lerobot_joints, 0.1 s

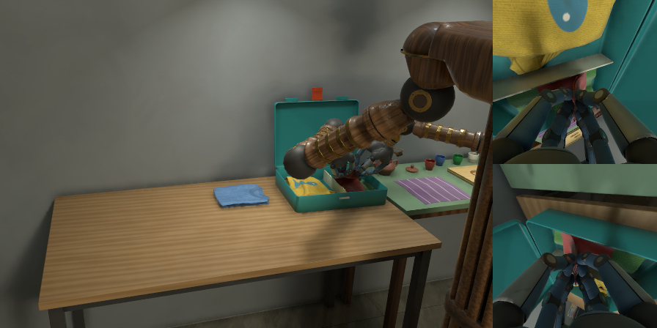R joints 39 50 -84 90 46 -61 -89, 806 -39 97, 42 37 -83, -72 69 -6, 6, tips 0 -11 179, 13 3 180, 1 14 180, -11 -1 179. L joints 39 52 -84 87 53 -59 -98, 811 46 97, 38 -41 -83, 79 61 6, 5, tips 0 11 179, 13 -3 180, 1 -13 180, -12 1 179. Torso joints 410. Base. Camera -895 1008 872, 89 -28 -37, -29 -96 3
{"right_j1.pos": 38.5, "right_j2.pos": 50.4, "right_j3.pos": -83.5, "right_j4.pos": 89.8, "right_j5.pos": 46.3, "right_j6.pos": -60.7, "right_j7.pos": -89.3, "right_grip.pos": 3, "right_thumb_x.pos": 0.0, "right_thumb_y.pos": -11.2, "right_thumb_z.pos": 179.5, "right_index_x.pos": 13.1, "right_index_y.pos": 3.3, "right_index_z.pos": 179.9, "right_middle_x.pos": 1.0, "right_middle_y.pos": 14.2, "right_middle_z.pos": 180.4, "right_ring_x.pos": -11.4, "right_ring_y.pos": -1.5, "right_ring_z.pos": 178.8, "left_j1.pos": 38.8, "left_j2.pos": 52.2, "left_j3.pos": -83.9, "left_j4.pos": 87.5, "left_j5.pos": 52.6, "left_j6.pos": -59.0, "left_j7.pos": -98.1, "left_grip.pos": 3, "left_thumb_x.pos": 0.0, "left_thumb_y.pos": 11.5, "left_thumb_z.pos": 179.1, "left_index_x.pos": 13.2, "left_index_y.pos": -2.6, "left_index_z.pos": 180.0, "left_middle_x.pos": 1.3, "left_middle_y.pos": -13.4, "left_middle_z.pos": 180.4, "left_ring_x.pos": -12.5, "left_ring_y.pos": 1.4, "left_ring_z.pos": 179.3, "t1.pos": 409.7, "forward.pos": 0.0, "left.pos": 0.0, "turn_left.pos": 0.0}

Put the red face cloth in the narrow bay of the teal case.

{"right_j1.pos": 40.0, "right_j2.pos": 49.1, "right_j3.pos": -84.9, "right_j4.pos": 91.9, "right_j5.pos": 43.3, "right_j6.pos": -60.4, "right_j7.pos": -88.4, "right_grip.pos": 0, "right_thumb_x.pos": 0.0, "right_thumb_y.pos": -5.4, "right_thumb_z.pos": 175.8, "right_index_x.pos": 7.6, "right_index_y.pos": 0.1, "right_index_z.pos": 177.1, "right_middle_x.pos": -0.2, "right_middle_y.pos": 7.7, "right_middle_z.pos": 177.2, "right_ring_x.pos": -5.1, "right_ring_y.pos": 0.1, "right_ring_z.pos": 175.5, "left_j1.pos": 40.8, "left_j2.pos": 51.2, "left_j3.pos": -85.6, "left_j4.pos": 89.8, "left_j5.pos": 50.5, "left_j6.pos": -57.8, "left_j7.pos": -97.2, "left_grip.pos": 0, "left_thumb_x.pos": 0.0, "left_thumb_y.pos": 5.5, "left_thumb_z.pos": 176.0, "left_index_x.pos": 7.2, "left_index_y.pos": -0.3, "left_index_z.pos": 177.1, "left_middle_x.pos": 0.3, "left_middle_y.pos": -7.0, "left_middle_z.pos": 177.3, "left_ring_x.pos": -6.1, "left_ring_y.pos": -0.3, "left_ring_z.pos": 176.0, "t1.pos": 409.9, "forward.pos": -0.1, "left.pos": 0.0, "turn_left.pos": 0.0}
